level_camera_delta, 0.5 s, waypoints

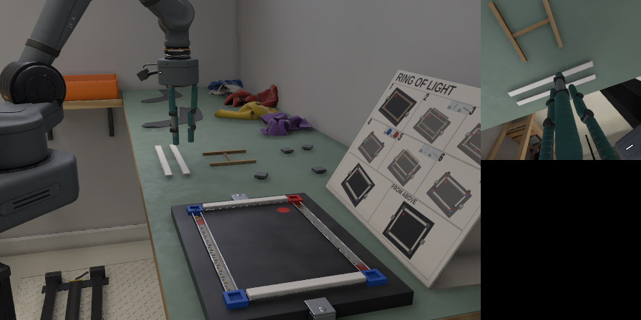R -151 306 1169, 1 100 0, 61 -1 -79, 35. Base. Camera 381, 0 30 95, 100 0 0

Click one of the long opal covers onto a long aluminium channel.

R485536532501484500500 B500500500
